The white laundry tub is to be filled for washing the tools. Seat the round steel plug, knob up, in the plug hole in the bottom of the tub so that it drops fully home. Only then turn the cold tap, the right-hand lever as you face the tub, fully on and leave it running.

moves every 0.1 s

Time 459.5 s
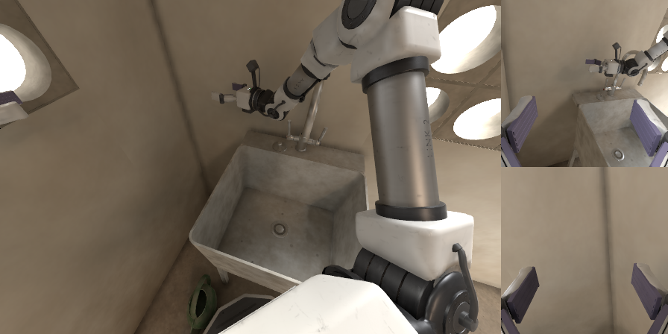C549 R476577405417507555556511582096e548512331 L398544325565507576576485436096e390501220

R501499499500500500460 L501499499
R502502500497501498460
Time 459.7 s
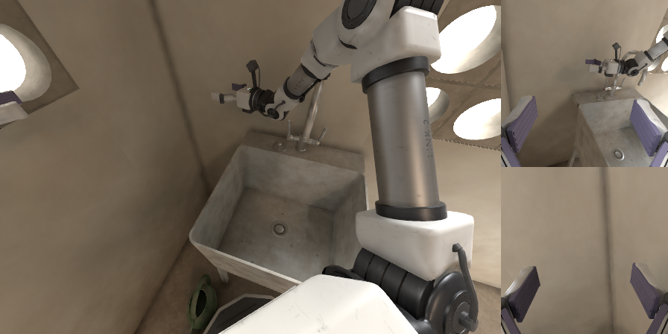C549 R476577405417507555556511582088e548512331 L398544325565507576576485436096e390501220

R503506501491503496460
R506511501484505493460
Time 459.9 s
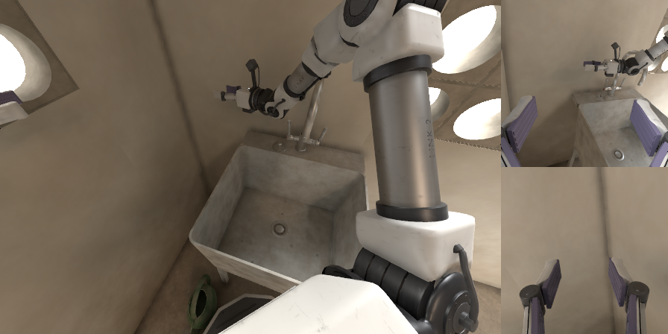C549 R477579405419515556558515580049e548511330 L398544325565507576576485436096e390501220

R509515500479508490480
R515519499475511487500
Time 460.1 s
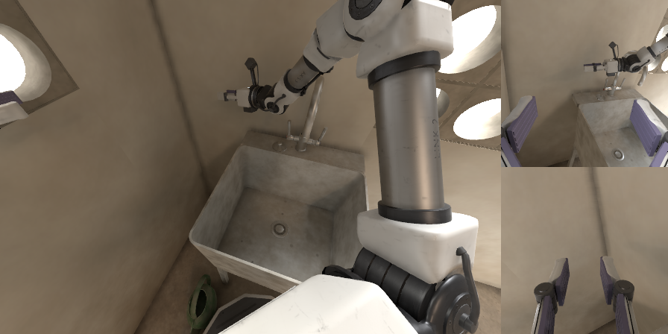C549 R479583405424529557564522574035e548509328 L398544325565507576576485436096e390501220

R521524497472514486500
R528527494472518485500
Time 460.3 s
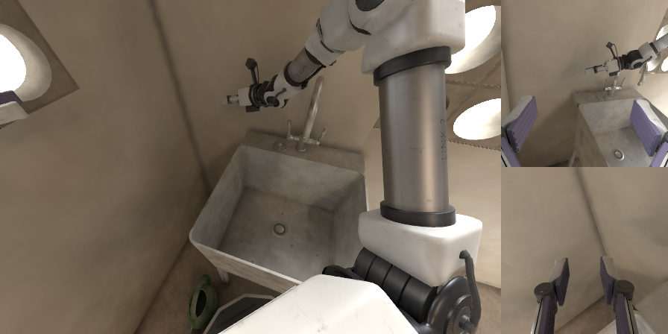C549 R483588405433548557573529561035e548506326 L398544325565507576576485436096e390501221

R533529491474521484500
R530524491480519486500
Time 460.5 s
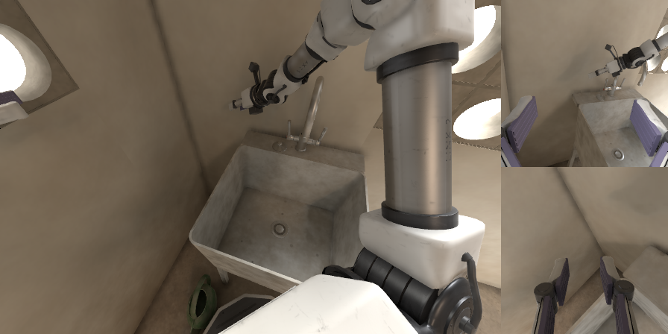C549 R490594404448564556584529545035e547504323 L398544325565507576576485436096e390501221

R522517493488515490500
R516512494494510493500
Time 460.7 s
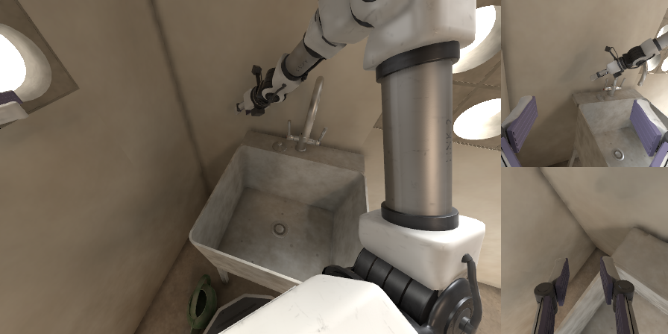C549 R494596403457571556590527535035e546504322 L398544325565507576576485436096e390501221

R513512493495508494500
R513512492494508495500
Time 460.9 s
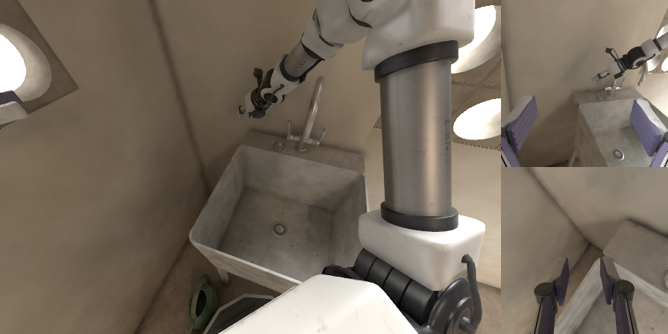C549 R496599402462574556592524530035e545503322 L398544325565507576576485436096e390501221

R513511494495509495500
R513510495496509495500
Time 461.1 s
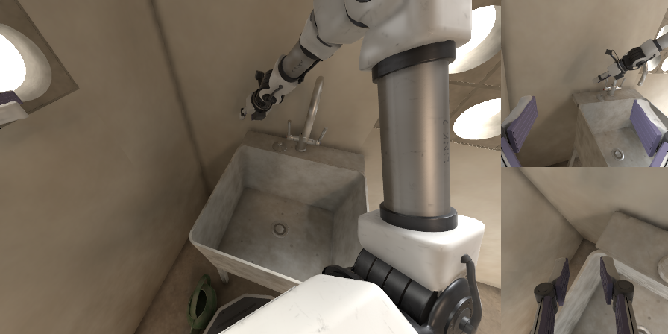C549 R498601401468577555595522523035e544503322 L398544325565507576576485436096e390501221

R520516492495513493500
R530525488495520490500
